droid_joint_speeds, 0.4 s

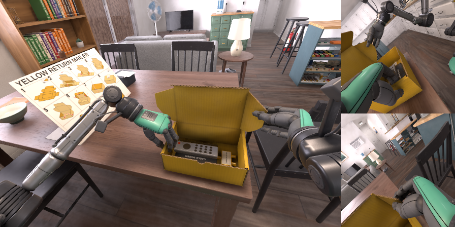R joints 29 12 -21 133 -5 -74 104, 576 -79 930, 65 68 -34, 68 -72 -13, 0, tips 15 39 123, 22 51 125, 5 53 125, -13 56 120, -27 48 109. L joints 46 44 -20 99 98 -87 -59, 502 167 814, 1 -25 -97, 0 97 -25, 3, tips 14 -39 123, 20 -57 125, 5 -57 125, -10 -43 56, -22 -41 51. Torso joints 139. Base. Head 18 22. Camera 205 28 1188, 75 29 -60, 30 -95 -8

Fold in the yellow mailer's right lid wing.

[0.16, -0.03, -0.40, -0.06, -0.58, -0.31, 0.45, 1.00, 0.000, 0.000, 0.000, -0.002, -0.002, -0.003, 0.000, 0.000, 0.000, 0.000, 0.000, 0.000, 0.000, 0.000, 0.000, 0.00, 0.00, 0.00, 0.01, 0.00, 0.00, 0.00, 1.00, 0.000, 0.000, 0.000, 0.000, 0.000, 0.000, 0.000, 0.000, 0.000, 0.000, 0.000, 0.000, 0.000, 0.000, 0.000, -0.001, 0.000, 0.000, 0.000, 0.00, 0.00]
